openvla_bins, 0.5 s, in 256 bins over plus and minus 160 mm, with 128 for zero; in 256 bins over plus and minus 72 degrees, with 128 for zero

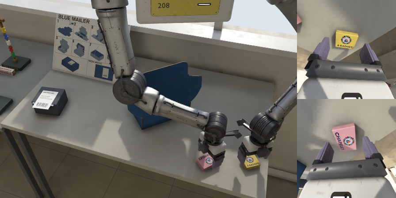R 236 218 1146, 1 73 68, 46 60 -65, 81. L 400 219 1142, 2 72 69, 97 -18 17, 86. Base. Camera 1778, -2 -73 -69

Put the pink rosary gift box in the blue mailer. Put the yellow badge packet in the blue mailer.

129 144 143 128 128 128 219 128 145 143 128 128 128 233 128 128 128
